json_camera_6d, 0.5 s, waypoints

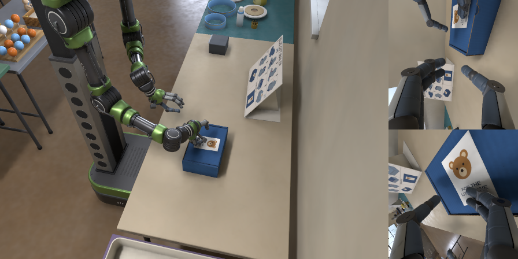R 42 21 1468, 42 17 89, -53 85 9, 48, tips 0 -33 146, 12 32 147, -12 32 147. L -75 -107 1515, 89 43 15, -39 52 76, 30, tips 0 24 145, 12 -23 147, -12 -23 146. Base. Camera 1243, -1 -66 -75
{"right": {"position": [0.042, 0.021, 1.468], "rotation": [0.738, 0.507, -0.444, -0.527, 0.845, 0.089], "gripper": 0.048, "thumb": [0.000, -0.033, 0.146], "index": [0.012, 0.032, 0.147], "middle": [-0.012, 0.032, 0.147]}, "left": {"position": [-0.075, -0.107, 1.515], "rotation": [-0.246, 0.734, -0.633, -0.387, 0.525, 0.758], "gripper": 0.030, "thumb": [0.000, 0.024, 0.145], "index": [0.012, -0.023, 0.147], "middle": [-0.012, -0.023, 0.146]}, "base": [0.000, 0.000, 0.000]}

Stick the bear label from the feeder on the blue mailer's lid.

{"right": {"position": [0.041, 0.022, 1.469], "rotation": [0.739, 0.507, -0.444, -0.527, 0.845, 0.088], "gripper": 0.048, "thumb": [0.000, -0.034, 0.146], "index": [0.012, 0.032, 0.147], "middle": [-0.012, 0.033, 0.147]}, "left": {"position": [-0.075, -0.107, 1.515], "rotation": [-0.246, 0.734, -0.633, -0.387, 0.525, 0.758], "gripper": 0.030, "thumb": [0.000, 0.024, 0.145], "index": [0.012, -0.023, 0.147], "middle": [-0.012, -0.023, 0.146]}, "base": [0.000, 0.000, 0.000]}
